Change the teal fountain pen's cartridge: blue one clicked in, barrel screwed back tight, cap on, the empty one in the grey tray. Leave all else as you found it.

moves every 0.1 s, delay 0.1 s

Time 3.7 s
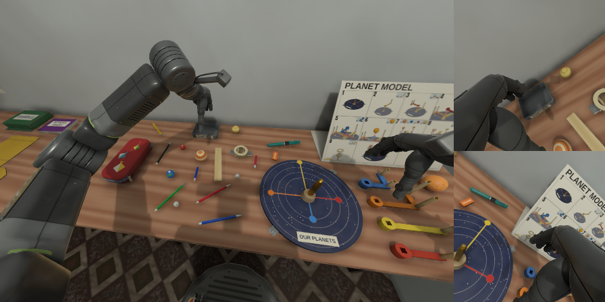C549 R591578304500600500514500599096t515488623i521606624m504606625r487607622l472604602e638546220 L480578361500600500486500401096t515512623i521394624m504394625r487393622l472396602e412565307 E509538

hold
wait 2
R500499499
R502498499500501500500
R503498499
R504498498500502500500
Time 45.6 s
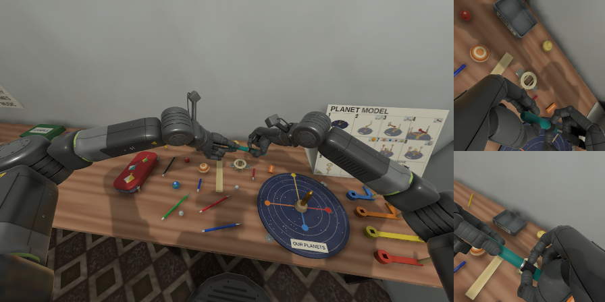C545 R520597350451587492481498598004t519533607i518559608m507545563r490543556l479542551e608578281 L505589348591540511540425447008t515467624i524444626m506443626r490460565l479461559e399559304 E509538

Lt501491498r500500497l501500497
Lr500500497
Li498506497r500500497l501499498
Lt501490497r500500497l500500498
Ll500500498
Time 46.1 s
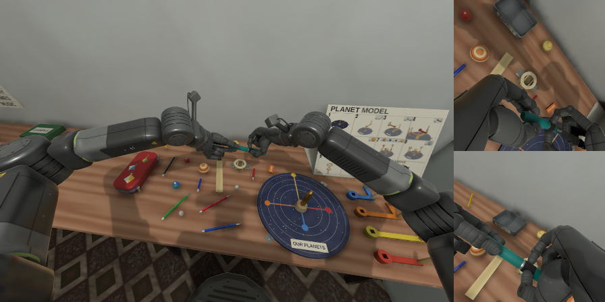C545 R520597350451587492481498598004t518533607i518559608m507545563r490543556l479542551e608578281 L505589348591540511540425447008t515467625i524445626m506443625r490460560l479460555e399559304 E509538

Lr500499497l500500498
Li499507498m500505498l500499498e502514500
Lt501489497e504525500
Lr499499499l500499499e506529499
Ll500499499e507527499
Lr499499499e509526499
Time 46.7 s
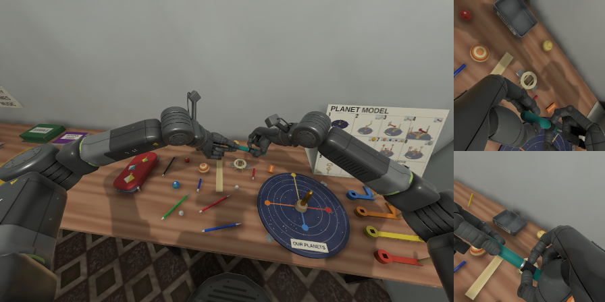C545 R520597350451587492481498598004t519533607i518559608m507545563r490543556l479542551e608578281 L505589348591540511540425448007t515466625i525444626m507443625r490459557l479459552e400567303 E509538

L501500498495498499500e510522500
L500499499484493498500
L500499499471487496500r500498499
L500499500459482495500
L501499499451479494500t502488496m499506497
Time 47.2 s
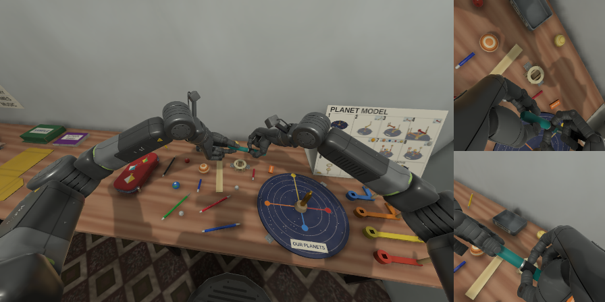C545 R520598350451587492481498598004t518533607i518559608m507545563r490543556l479542551e608578281 L505590348591539512541414469007t515466625i525445626m507443626r490458556l478459551e405575305 E509538

L501498499449478494500i498507497
L500498498448478494500t503487496
L500498498448478494500
L500499499448477494500
L500499499448477494500
